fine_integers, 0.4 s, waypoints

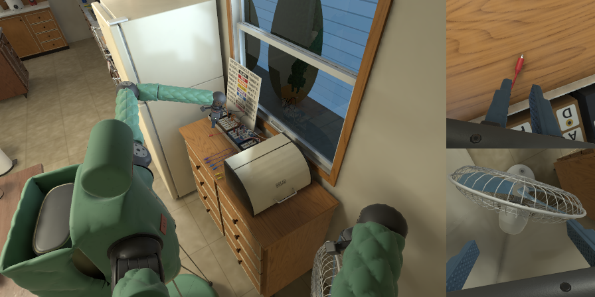R 621 -394 429, 0 0 -100, 0 100 0, 110. L 519 744 106, -21 17 -96, 32 94 10, 23. Base. Camera 280 -584 1142, 15 72 -68, 95 -29 -9
62145,-39378,42877,11,-31397,-3,11000,51901,74377,10648,-4548,-28562,-2049,2349,0,0,0

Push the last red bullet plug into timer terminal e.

62161,-39380,42861,11,-31396,-7,11000,50461,75455,3730,-6323,-25756,-1593,2349,2,-1,-1
